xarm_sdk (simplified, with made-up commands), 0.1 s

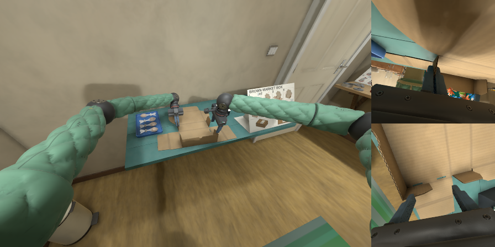R 778 -136 91, 21 7 -97, 93 29 22, 81. L 830 121 35, -76 -22 -61, 28 -96 0, 2. Base. Head 4 39. Camera 149 13 613, 77 6 -63, 8 -100 0
right.set_servo_cartesian([777.6, -135.8, 90.6, 167.1, 0.0, 107.0])
right.set_gripper_position(627)
left.set_servo_cartesian([830.3, 121.2, 34.5, 179.9, 52.3, 16.3])
left.set_gripper_position(17)
base.move(0.0, 0.0, 0.0)
head.move(4.4, 38.8)

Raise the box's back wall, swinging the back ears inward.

right.set_servo_cartesian([777.7, -135.8, 84.7, 166.2, 0.0, 106.9])
right.set_gripper_position(633)
left.set_servo_cartesian([823.9, 119.7, 38.9, 179.9, 42.9, 16.4])
left.set_gripper_position(2)
base.move(-0.1, -0.1, 0.0)
